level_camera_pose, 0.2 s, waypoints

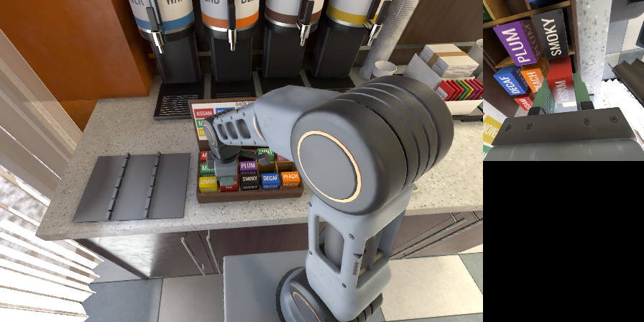R -41 547 361, 0 100 0, 6 0 -100, 32. Base. Head -4 53. Camera 645, 0 80 60, 100 0 0
R490637340500600500506500400032 B500500500 E500500

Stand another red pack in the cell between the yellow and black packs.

R490643340499600500507500400030
